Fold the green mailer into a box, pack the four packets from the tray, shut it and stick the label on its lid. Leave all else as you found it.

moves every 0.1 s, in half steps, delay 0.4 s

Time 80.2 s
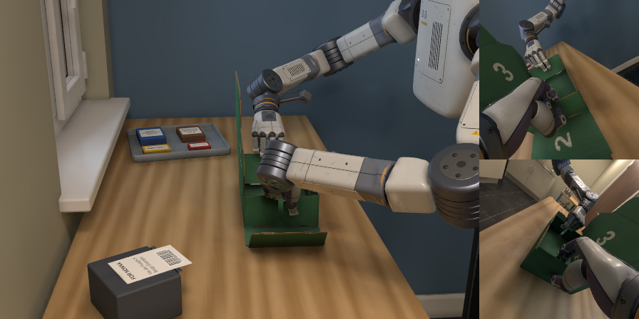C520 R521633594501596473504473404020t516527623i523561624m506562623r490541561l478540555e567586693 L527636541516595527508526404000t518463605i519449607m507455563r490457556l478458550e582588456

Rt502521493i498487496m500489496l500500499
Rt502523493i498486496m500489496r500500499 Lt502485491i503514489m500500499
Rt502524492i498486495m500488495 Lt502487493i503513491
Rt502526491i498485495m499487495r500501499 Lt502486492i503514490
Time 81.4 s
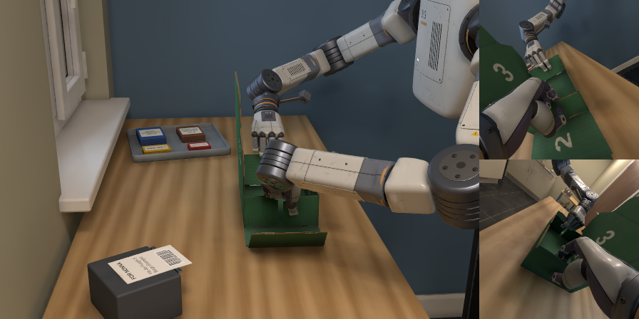C520 R521633594501596473504473404014t515530624i525559625m506559625r490543558l478541553e568585693 L527636541516595527508526404000t518463605i519449608m507455562r490457556l478458551e582588456

R501506503t504533485m498484491 Lt501495497i501505497
R500510504502500501500 L500500500t500501500i500499500
R500514506 Lt500503500i500497500
R500516506503500499500t503530487i497481492r500500499 L500494500t500505501i499495500
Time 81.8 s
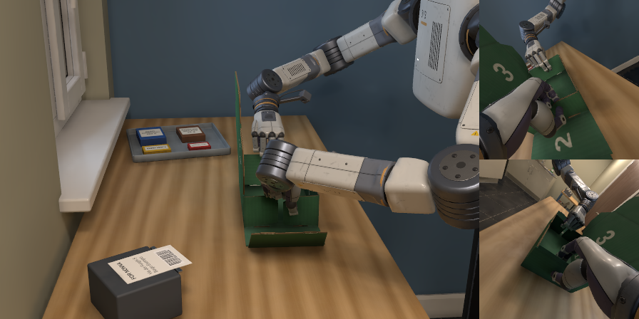C520 R521633595501596473504473404013t515531623i523559625m507559625r490542557l478542552e568585693 L527636541516595527508526404000t518463605i519449608m507455563r490457556l478458551e582588456

R500520506505500498500 L498468499500498500500t499517500i498481499m500501505r500502504l500502504
R500524506510500498500 L497440501499496502500t498514500i497480500m500501506r500501504e497470481
R500530504512500498500 L497422501498486504500t499510500m500500506r500502507l501502506
R500532504512502498500t504530486i499483493m498486493 L499426502497474503500m500500506
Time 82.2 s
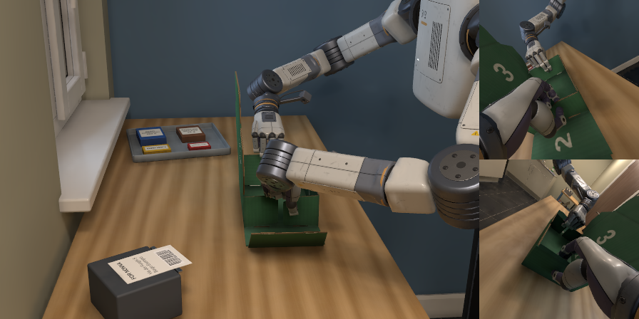C520 R521634595500596474504474404011t516533623i523559625m507559624r490544557l478542551e568585693 L527636541516595527508526404000t518464605i519447608m507455563r490457556l478458551e582588456

R501534503513502499500 L503448508497464503500m500501505r500499503l501500504
R501536503514500497500e487498490 L506472518497460503500r500500502l500500502
R502538501517500496500 L516490535497460503500r500500502l500500502
R502540501515500495500 L523494553495458502500
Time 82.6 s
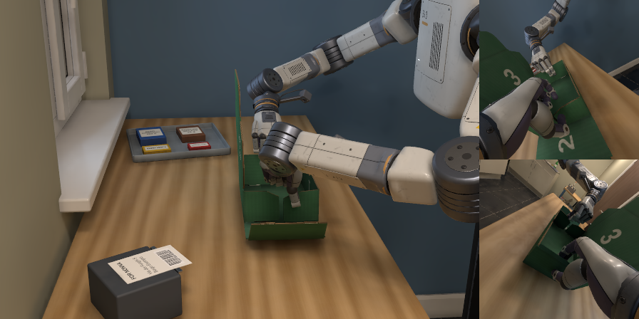C520 R521634596500597477505477403008t516534622i522557625m507557623r490544555l478542551e567585693 L527628541515595527510525404022t516479606i517428608m507456568r490458560l478460554e582584453

R502538501515502495500 L532496572495458502500r500501501
R501538503513502495500 L536496585496458505500
R500538504513500495500 L534498588496458505500
R500538504511500494500 L531500587496456505500
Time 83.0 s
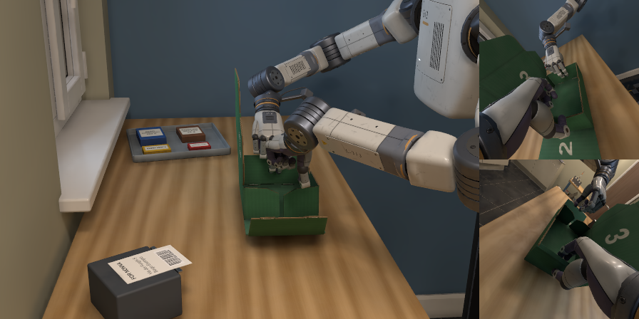C520 R521635596498599487505487401003t516536622i525554624m506554623r490544554l478542551e564583692 L529619545504596526534523409025t517481606i516426608m507457574r490459565l479461559e587579449

L521500578496454505500
R501538509505502493500 L515502572496454505500
L511506566496456505500
L510512565495456507500
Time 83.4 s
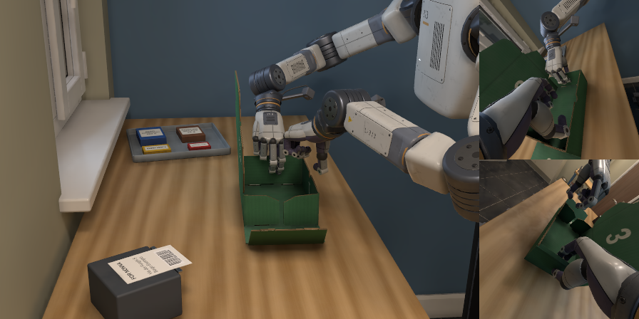C520 R521635596497600495504495400003t516536622i525554624m506555623r490543554l478542551e561582690 L537618559495597523557522421025t517481606i516426608m507457574r490460566l479461560e584585453

L508516564495456507500
L506518563494458504500
L500522561494462504500
L492524560495470502500
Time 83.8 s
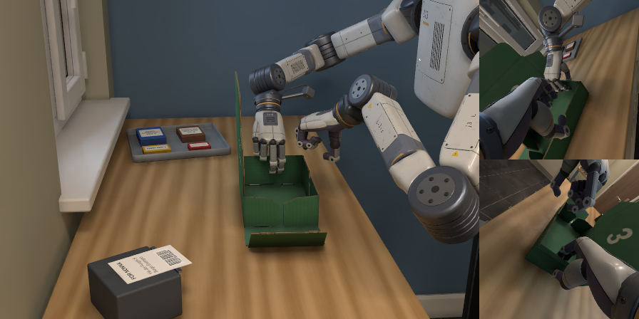C520 R521635596498600498504498400003t516536622i525554624m506555623r490543554l478542551e560582689 L542618573486597518577522441025t517481606i516426608m507457574r490460566l479461560e579604472

L482530553497482503500
L472530545
L478524527e491500516
hold
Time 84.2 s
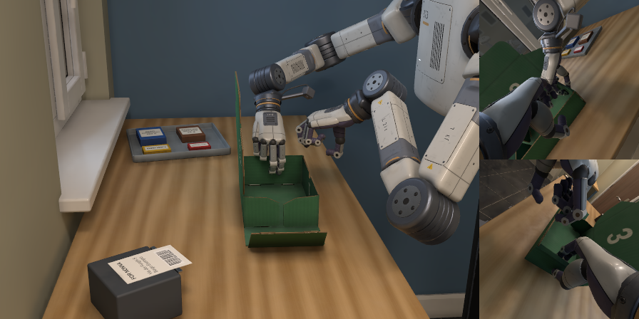C520 R521635596498600498504498400003t516536622i525554624m506555623r490543554l478542551e560582689 L544621585479597510590524464025t517481606i516426608m507457574r490460566l479461560e579617496

hold
hold
hold
hold
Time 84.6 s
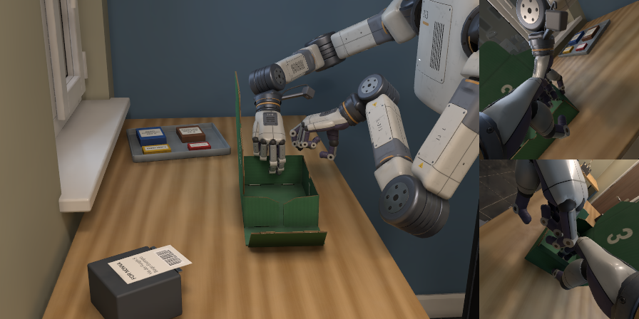C520 R521635596498600498504498400003t516536622i525554624m506555623r490543554l478542551e560582689 L541626593476597507593525471025t517481606i516426608m507457574r490460566l479461560e578619507

hold
L493502501
L490504502
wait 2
L493502501
hold
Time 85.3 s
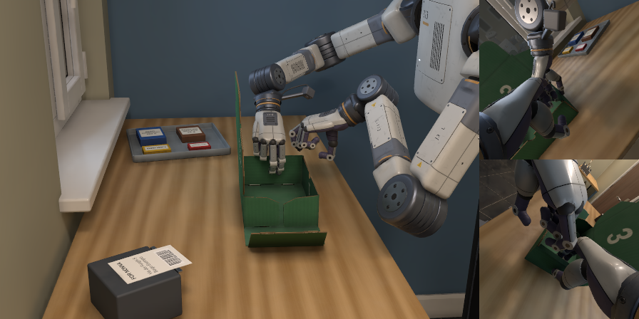C520 R521635596498600498504498400003t516536622i525554624m506555623r490543554l478542551e560582689 L541626594476597507592525471025t517481606i516426608m507457574r490460566l479461560e578619506

hold
L495508502
L493514501
L493520501
L493524501501502498500
L496524500
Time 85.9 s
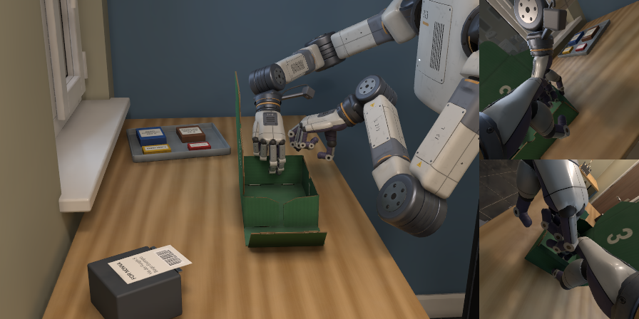C520 R521635596498600498504498400003t516536622i525554624m506555623r490543554l478542551e560582689 L540626594476597507592525471025t517481606i516426608m507457574r490460566l479461560e577619506

L496524498
L496528498
L496530498
L496534498i500501503
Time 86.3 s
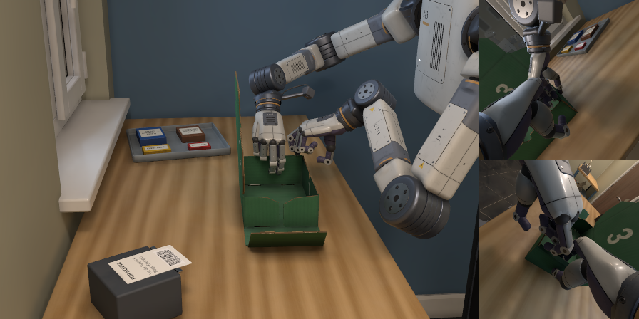C520 R521635596498600498504498400003t516536622i525554624m506555623r490543554l478542551e560582689 L540629594476597508592525470025t517481606i516426607m507457574r490460566l479461560e578619505

L496538498i500501504
L496538498i500502505
Li500502506
Li499502507
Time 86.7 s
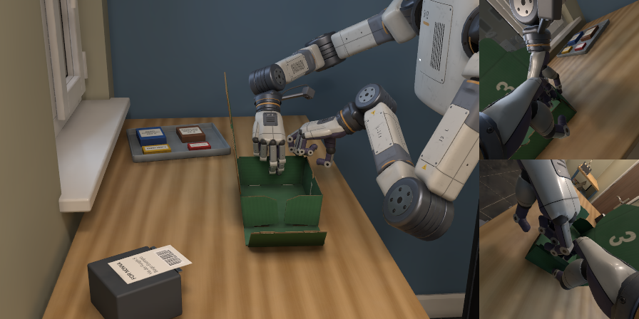C520 R521635596498600498504498400003t516537621i525555624m506555623r490544554l478542551e560582689 L540630594475596509592526470025t517481606i517424605m507457574r490460566l479461560e580619504

Li499502508
Li499502509
hold
R500534506 Li499501508
Li499501508
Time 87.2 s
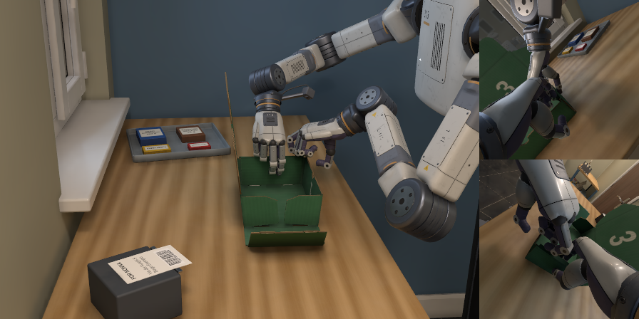C520 R521635596498600498504498400003t516537621i525555624m506555623r490544555l478542551e560582689 L540631594474596510591528471025t517481606i517424603m507457574r490460566l479461560e580620503

hold
R500530504502500496500 L496534498494500493500
R501522503 L496528498496500494500i499501507
R500516500503500499500 L494520498498500495500
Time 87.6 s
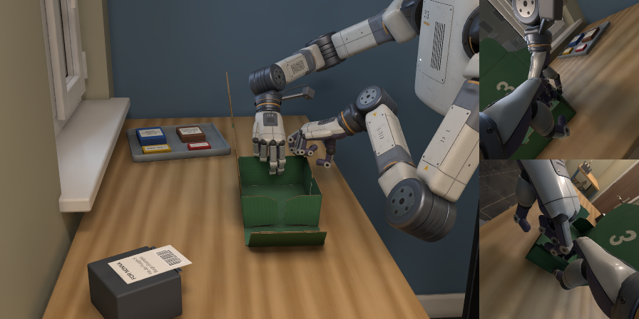C520 R521635596498600498504498400003t516537621i525555624m506556623r490544555l478542551e560582689 L540630594473596510591529471025t517481606i516425606m507457574r490460566l479461560e580620503

R500508500 L494512500500500496500
R487506499 L483512499499500497500e493494497
R468506498 L465514500i499497504e484490497
R449506498500498500500 L448514500497498497500i499495503e478486501
R439506500 L439514500i499494502e479486504
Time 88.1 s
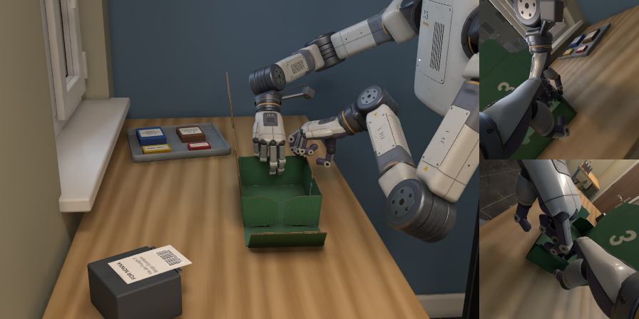C520 R521635596498600499504499400004t516537621i525555625m506556623r490544555l478542551e560582689 L540629594472595511591530471024t516481606i516427608m507457574r490460566l479461560e581620503

R436506501500498500500 L436514501i499493502e478486506
R438506502 L436514501499496497500i499493501e478488506
R441506501500498500500 L439514500
R439506500 L439512500499496497500i499495501
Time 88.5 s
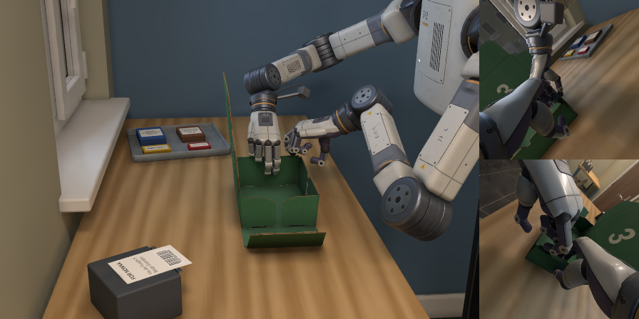C520 R517635596498600500505500400004t516537621i525556625m506556624r490543556l478542551e558582687 L535629594472595512591530471022t516481606i517430610m507457574r490460566l479461560e578618503

R444506500500498500500 L442510499
R452506499 L450510501
R467506501 L465510500
Li500497501
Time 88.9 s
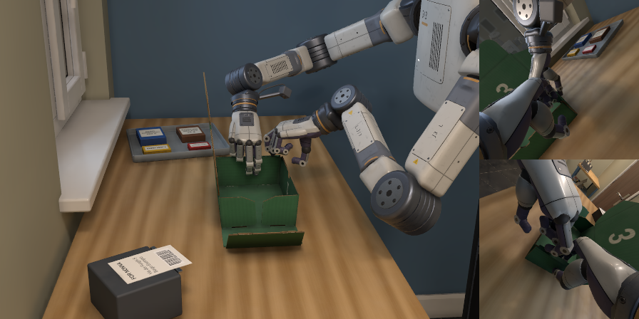C520 R506635596498600500506500400004t516537621i525556625m506556624r490543556l478542551e553582682 L524629595472595511592530473025t516481606i516425609m507457574r490460566l479461560e574616504

Li500498501
hold
hold
R497502501 Li500499501
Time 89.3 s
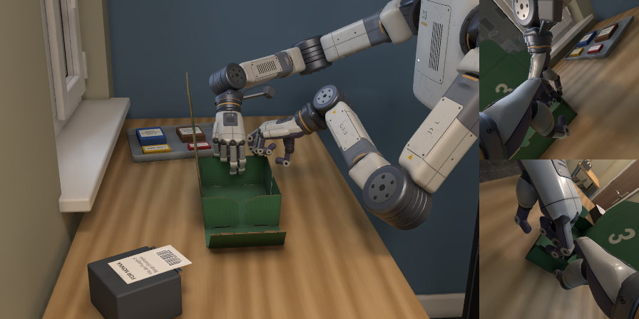C520 R497635596498600500507500400004t516537621i525556625m506556624r490543556l478542551e550582677 L515630595473596511592529474025t517481606i516424608m507457574r490460566l479461560e571614505

hold
Li500500501
hold
Rt502521492i496488495m499489494 L499506497t500496500i500504501
Rt501508497i498496498m500496498 L505488489496506498500i500505500
Rt500499500i500501500m500501500 L510468476494514498500
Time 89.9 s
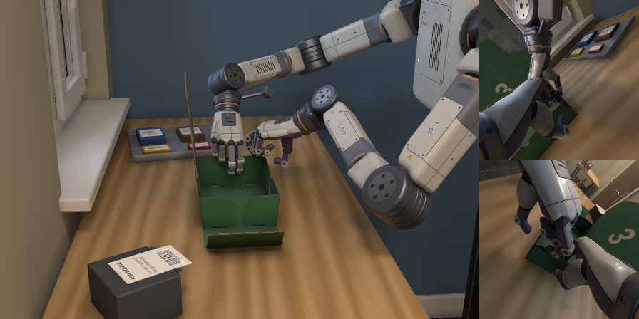C520 R496635596498600500507500400004t516538621i525556625m506557624r490543556l478542551e549582677 L514630595472596511592529474025t517481606i516424608m507457574r490460566l479461560e570614505

Rt500497500i501502500m500502500 L506462459494524500500i501506499
Rt500495500i501504500m500504500 L500472444491534501500i501505500
Rt500492502i500508500m500507500r500499502l500500502 L489486428491540501500t500498500
R500500500i499508500r500497508l501498505 L482492419491544501500t501497500e499436384
R500478500t499496502i499504500m500504501r500498507l501499503 L476494412491542501500t501499500e503426384
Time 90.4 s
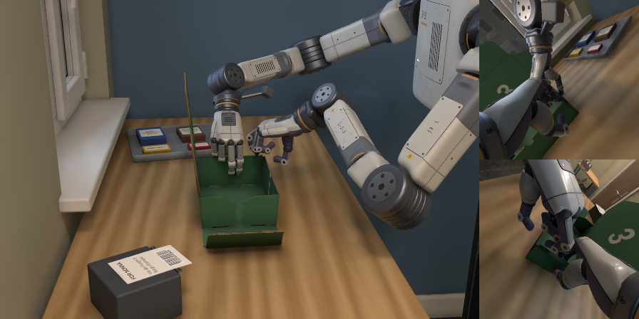C520 R496635596498600500507500400005t516537621i524557625m507558624r490543556l478542551e549582677 L515628594473596510591529471020t517478606i517428608m507457574r490460566l479461560e570613503

R498452499r500497508l501499505 L476496412489542500500t500498499i500504498r500500499l500500499
R499428497r500499506l501499504 L477498410489542500500t500498500i499500500r500499500l501500500
R501424492499498502500r500500503 L480498409491542501500t500497499i500503499l500500499
R507448462501498503500 L482500408491542501500t500499501i500498501r500500501l500500501
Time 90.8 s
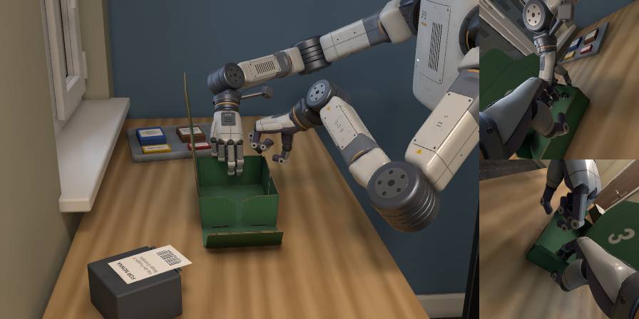C520 R496635596498600500507500400021t516529623i525565625m506565624r490542558l478541553e549582677 L514623580475596511580526446015t517475606i518433608m507457574r490460566l479461560e568604484

R511478427500496504500l500500501 L485502407491542501500
R516508400500496504500 L484502404489542500500
R515526398500496506500e474516439 L484502404489542500500t500501500
R512560420e485524448 L488504406489542500500l500500499
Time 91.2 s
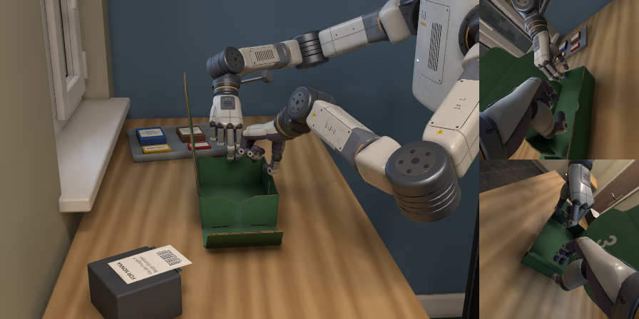C520 R496623596498600500507500400024t515528624i524566625m507566625r490540567l479539559e548578679 L509623563478597510561522424012t517473606i518435607m507457574r490459566l479461559e570589465

R507588453 L490504407491542501500
R503594482 L494504406495542502500
R502576494 L496506407501538503500
R501556498 L498512402515528506500
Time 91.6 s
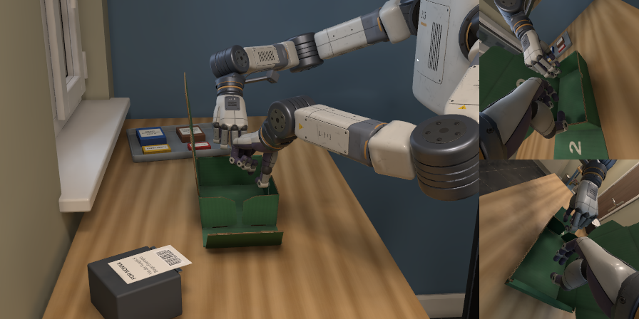C520 R498622582495600500509500400024t515528624i524566625m507566625r490540567l479539560e543579669 L507623547479597510541517410012t517472607i518433608m507457574r490460566l479461560e574575454

R500544500 L500518398528516510500
R500528500 L504530404537510511500
L505540417538510512500
Rt501502500i499501501m500498500r500500499 L499556445533508510500e518540510
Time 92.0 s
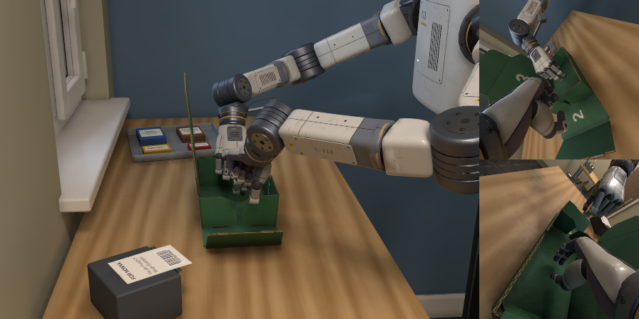C520 R499638573494600500510500400024t515528624i524566625m507566625r490540567l479539560e543586663 L504623526481598511512514402013t517473607i518433608m507457574r490460566l478461559e579572450

Rt501508499i499499500m500496499r500500498l500500498 L495566476525506508500e501542518
Rt502513497i499496499m499494498r500500497 L494558508513504505500
Rr500500497l501500497 L493542527
Rt501508499i500497500m500499500r500500497 L494522526
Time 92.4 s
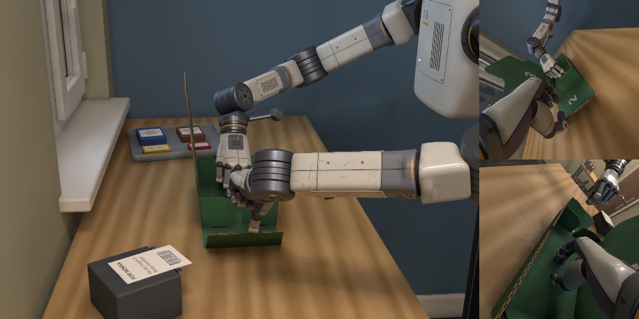C520 R499642573493600499510500400024t514527624i524565624m507566625r490540567l479539560e544588662 L505627510477592531503532405013t517473607i518433608m507457574r490460566l478461559e588577447

Rt500498501i500501501m500502501r500500497l501501498
Rt499495502m500503501r500500497l500500498 Lm499499503
Rt499494502i500504502m500503501r500501498l500500498
Rt499493502l500501499 Lm500499504
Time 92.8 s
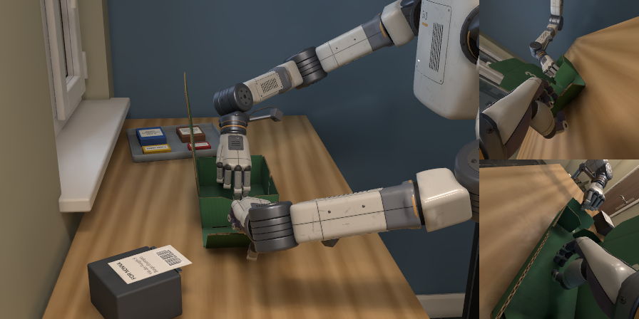C520 R499642572493600499510499400010t516536622i523562623m506561624r490540564l479539557e544588662 L504638508474585545497546411013t517473607i518433608m507457574r490460566l478461559e588584451

Rt499492502m500502500r499501500l500501500
Ri501505502r499500502l500500502 Lm500499505
Rt499492502 Lt500495500i500505500m500499504
Rr500500503l500499502 L497506507m500499503
Rm500501501l500499502 Li500505500
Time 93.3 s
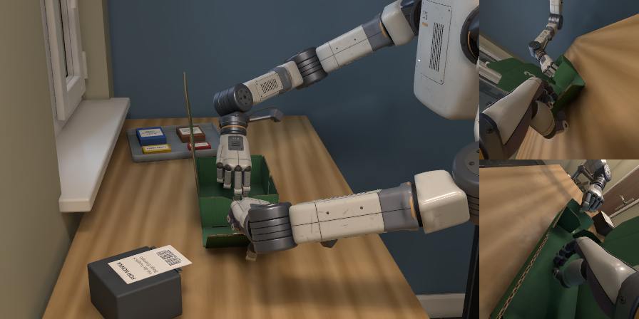C520 R499642572493600498510499400010t516537622i523561624m506564625r491541560l479540554e544588662 L504638509474585545497546411013t517473607i518433608m506457571r490460566l478461559e588585451

Li501505500
Rr500500501 L496508509t501499500i501505500
Lt500498500i500500499
Rr500500501 L496502505t500497500
Rl501500501 L497500501500502500500t500496500
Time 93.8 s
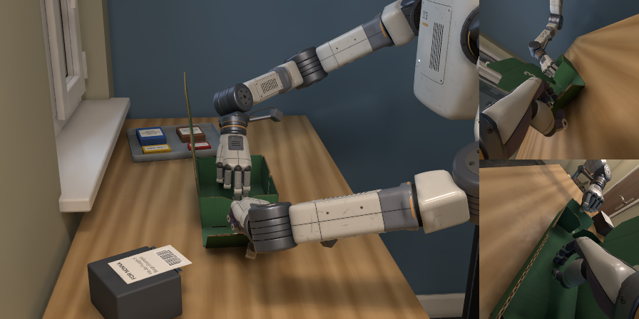C520 R499642572493600498510499400012t516536623i523561624m506565625r490540563l478540557e544588662 L504638509474585545497546411006t517469607i518438608m507457572r490460566l478461559e588585451

L497496507492500499500
L496488520479496498500t500497500
L494480530467492497500t500497500i500500501
L495478533461490494500t500500499
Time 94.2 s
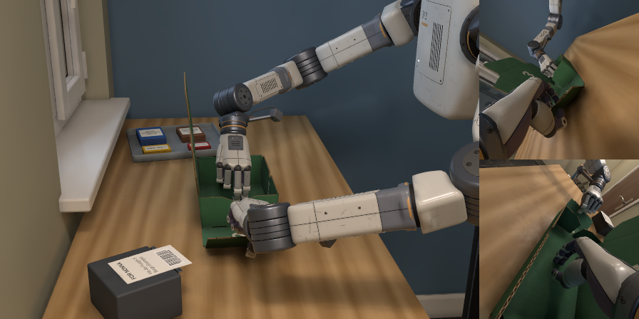C520 R499642572493600498510499400013t516535623i523561624m506566625r490540564l478539558e544588662 L504639510474586545497546411003t517466607i518440607m507456575r490460566l478461559e587585451

L494482530461490494500t501499497i501504498m500500499r500500499
L495486528460490496500t501491493i502510494m500500497r500500497l501499498e472454495
L495486526460490496500t502484489i503515490m500500497
L495484528463490495500t502482489i502513492m500500497r500500497l501500497
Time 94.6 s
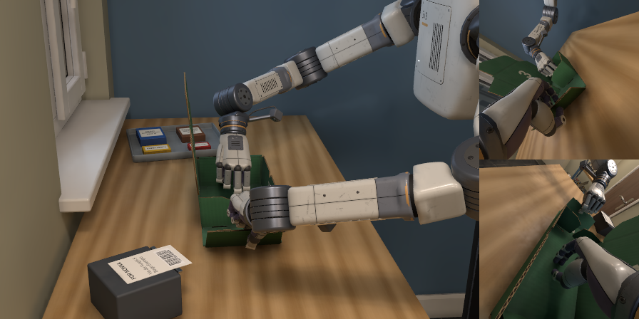C520 R499642572493600498510499400014t516535623i523561624m506566625r490540565l479539559e544588662 L504637513474590534499535406000t518463607i518439608m507456575r490460566l478461559e587581450

L494482534463490495500t503481489i502511495m500500497r500500497l500500498
L494474541465492496500r500500497l500500498
L493464552473492497500i502511493m500500497r500500497l500500498
L490452565486496498500t503480486r500500497l500499498
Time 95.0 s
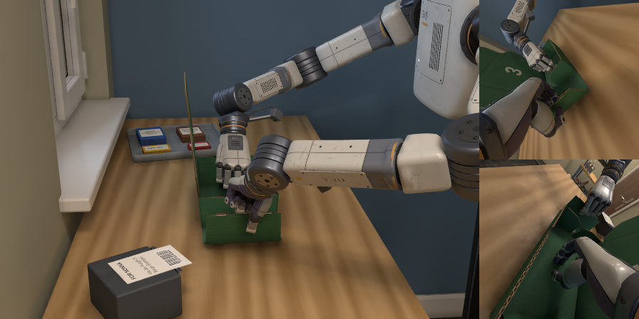C520 R499642572493600499510499400015t515533623i523561624m506566625r490540565l479539559e544588662 L504634516475596510505512401000t518462605i520447604m506455573r490460564l479460558e582573448

L490452580m500500497l500499498
L486454594501500498500t503478484i502509493m500500497r500499498l500499498
L487468592i503511491m500500497l500499498e443494548
L490484580t503481487i503513489r499499498
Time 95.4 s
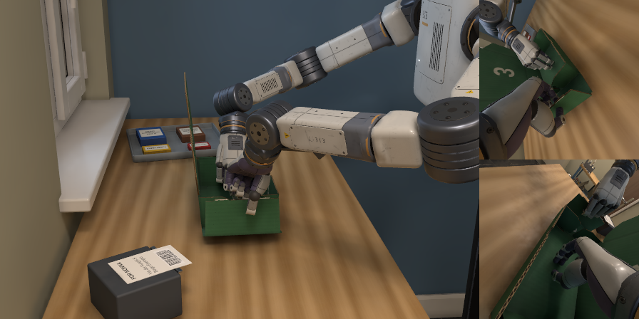C520 R499642572493600499510499400015t515533623i523561624m506566625r490540565l479539559e544588662 L503630521477596485511487402000t518463606i520449605m506454572r491460561l479460555e573568452

L491500557t504484491m500501498l500499499
L494506530t504485493i504516488m500501498r499499499
hold
hold
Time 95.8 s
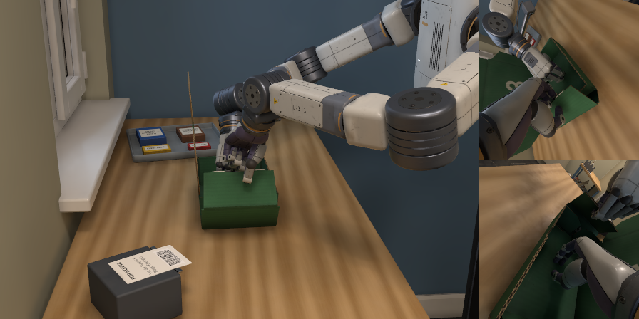C520 R499642572493600499510500400016t515533623i523561624m506565625r490540565l479539559e544588662 L502620538477595480513483402000t517460604i519445607m506453567r491459558l478459552e563566460

L500500474510502496500t503488495i503514489m500501499r500499499
L502492449520504493500t501495498i501506496r500499500
L504488424527504492500t500501500i500499500m500500501r500501500
L505486415530506491500t500503501i500497500m500499501r500501500
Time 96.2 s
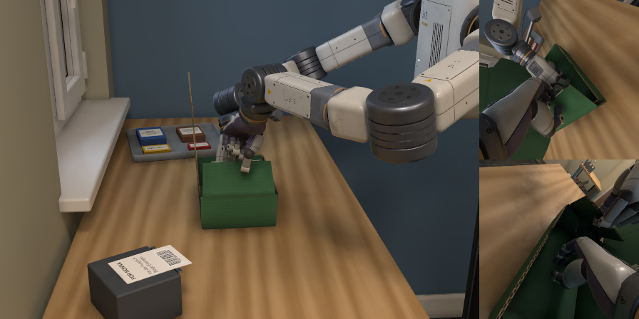C520 R499642572493600499510500400016t515533623i523561624m506566625r490540565l479539559e544588662 L501619546477595480513483402000t516460603i519445607m506454564r490458556l478458551e558566464

L504486404533506490500t500505501i499495500
L504490398533504488500t500510500i498490500m500501504r500501502l500500502
L503496390536504487500t501509501m500502507r500501506l501502505
L504504389539504486500t501506502m500502507r500501505l500502503e552508474
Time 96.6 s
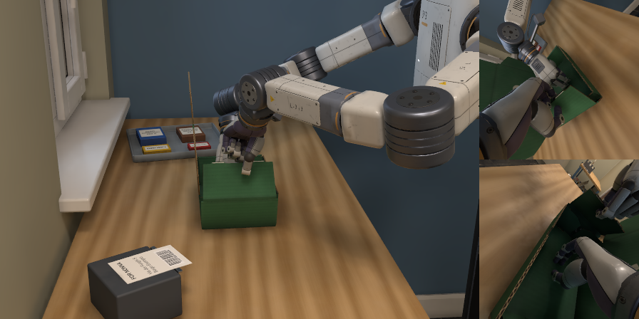C520 R499642572493600499510499400016t515533623i523561624m506566625r490540565l479539559e544588662 L502617538480597490511492401000t516460603i519445607m506454564r490458556l478458551e565567458

L504518393538504488500m500501505l501502505e539512484
L504530404537502490500r500500502
L503534425530502491500t500501501m500500502r500500502l501501503
L501530446522500494500r500500502l500500502
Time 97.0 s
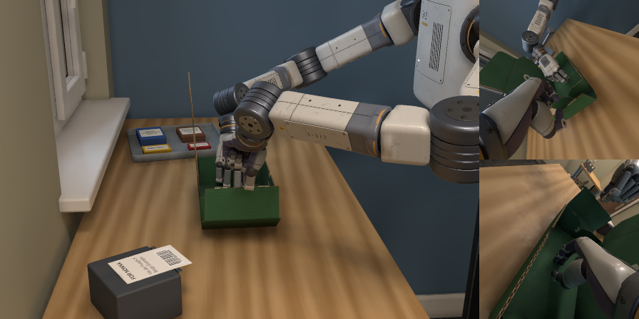C520 R499642572493600499510499400016t515533623i523561624m506566625r490540565l479539559e544588662 L503614520487598512508513401010t516470604i518435607m506455568r490460559l478459553e578568449

L500518474r500500502
Lr500500502
hold
hold
